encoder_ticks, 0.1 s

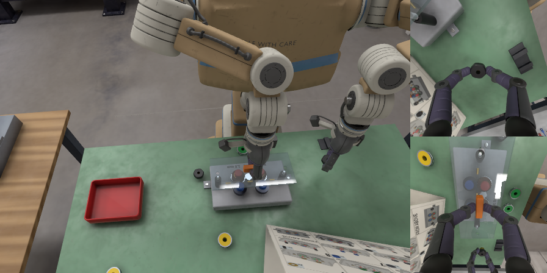R joints 120 -2 -113 89 -66 29 -4, 383 -61 121, 0 0 -100, -100 -9 0, 8, tips 0 -11 146, 0 13 146. L joints 115 18 -109 115 -70 15 157, 340 153 89, 0 0 -100, -88 48 0, 25, tips 0 20 145, 0 -21 147. Torso joints 483. Base. Camera 702 -147 731, -56 -5 -82, -3 100 -5
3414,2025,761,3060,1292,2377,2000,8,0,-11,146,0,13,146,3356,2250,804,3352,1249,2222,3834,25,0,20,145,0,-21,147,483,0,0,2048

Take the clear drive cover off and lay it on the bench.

3419,2026,763,3059,1289,2383,1998,0,0,9,135,0,-17,129,3355,2250,804,3351,1249,2222,3834,10,0,5,139,0,3,138,483,0,0,2048
